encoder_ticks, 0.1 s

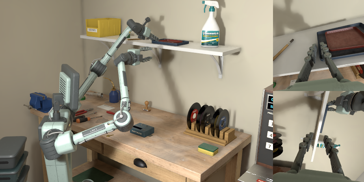R joints 107 0 -47 83 -132 61 -52, 568 224 508, 67 74 1, 0 -1 100, 40. L joints 140 32 -87 40 -133 92 32, 640 513 553, 64 64 -42, 71 -71 0, 15. Torso joints 275. Camera 367 -1610 824, 7 96 -28, 100 -7 0
3265,2049,1516,2987,545,2738,1459,40,3642,2414,1059,2508,539,3094,2414,15,275

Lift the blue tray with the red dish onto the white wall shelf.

3265,2049,1516,2987,545,2738,1459,40,3642,2415,1059,2509,539,3094,2415,18,275
